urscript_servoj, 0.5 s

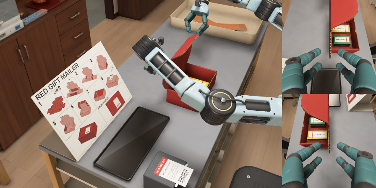R joints 100 38 -81 56 -56 93 -154, 585 -181 1063, -1 61 -79, 100 0 -2, 34, tips 19 -25 131, 19 25 131, -19 25 131, -19 -25 131. L joints 94 36 -69 55 -65 97 -154, 589 183 1062, -1 -62 -79, -100 0 1, 33, tips 19 25 131, 19 -25 131, -19 -25 131, -19 25 131. Torso joints 617. Base. Camera 186 1087 1764, 37 -67 -64, -88 -47 -1
servoj([1.7424, 0.6582, -1.4069, 0.9760, -0.9828, 1.6248, -2.6958]) # right
rq_move(178) # right
set_thumb([0.019, -0.025, 0.131]) # right
set_index([0.019, 0.025, 0.131]) # right
set_middle([-0.019, 0.025, 0.131]) # right
set_ring([-0.019, -0.025, 0.131]) # right
servoj([1.6415, 0.6290, -1.1973, 0.9542, -1.1368, 1.6902, -2.6851]) # left
rq_move(179) # left
set_thumb([0.019, 0.025, 0.131]) # left
set_index([0.019, -0.025, 0.131]) # left
set_middle([-0.019, -0.025, 0.131]) # left
set_ring([-0.019, 0.025, 0.131]) # left
set_torso([0.617])
set_base([0.000, 0.000, 0.0000])

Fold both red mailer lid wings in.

servoj([1.6811, 0.6701, -1.4429, 1.0921, -0.9835, 1.4971, -2.6647]) # right
rq_move(216) # right
set_thumb([0.019, -0.014, 0.131]) # right
set_index([0.019, 0.018, 0.131]) # right
set_middle([-0.019, 0.018, 0.131]) # right
set_ring([-0.019, -0.016, 0.131]) # right
servoj([1.5568, 0.6303, -1.2089, 1.0585, -1.1490, 1.5847, -2.6439]) # left
rq_move(218) # left
set_thumb([0.019, 0.015, 0.131]) # left
set_index([0.019, -0.016, 0.131]) # left
set_middle([-0.019, -0.016, 0.131]) # left
set_ring([-0.019, 0.016, 0.131]) # left
set_torso([0.619])
set_base([0.000, 0.000, -0.0001])
